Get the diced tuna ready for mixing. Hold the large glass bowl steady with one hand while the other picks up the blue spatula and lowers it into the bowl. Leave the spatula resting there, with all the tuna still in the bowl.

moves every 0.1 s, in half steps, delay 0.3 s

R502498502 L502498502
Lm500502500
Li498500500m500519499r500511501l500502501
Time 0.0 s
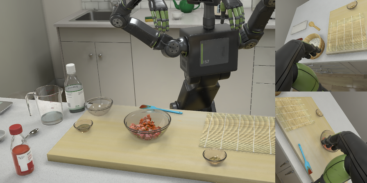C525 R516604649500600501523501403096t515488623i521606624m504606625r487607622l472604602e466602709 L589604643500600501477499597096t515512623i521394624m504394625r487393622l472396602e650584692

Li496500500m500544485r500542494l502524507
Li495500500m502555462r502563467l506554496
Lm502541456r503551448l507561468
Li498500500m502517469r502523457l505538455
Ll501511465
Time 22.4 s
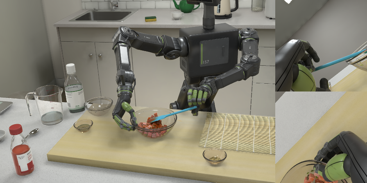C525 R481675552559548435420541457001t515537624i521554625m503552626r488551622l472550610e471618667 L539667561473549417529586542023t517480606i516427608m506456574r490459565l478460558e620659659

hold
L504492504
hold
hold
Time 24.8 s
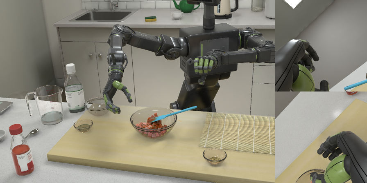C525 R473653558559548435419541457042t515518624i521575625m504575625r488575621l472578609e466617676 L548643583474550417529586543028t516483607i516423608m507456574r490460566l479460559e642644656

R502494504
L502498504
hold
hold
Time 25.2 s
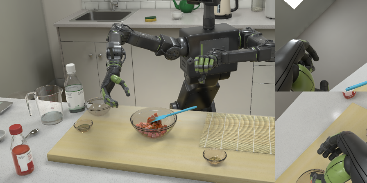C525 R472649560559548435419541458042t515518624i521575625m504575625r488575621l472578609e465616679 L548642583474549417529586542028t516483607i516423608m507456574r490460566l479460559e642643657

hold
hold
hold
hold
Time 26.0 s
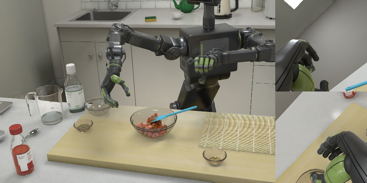C525 R472649560559548435419541457042t515518624i521575625m504575625r488575621l472578609e465616679 L548643584474549417529586542028t516483607i516423608m507456574r490460566l479460559e642643657

done
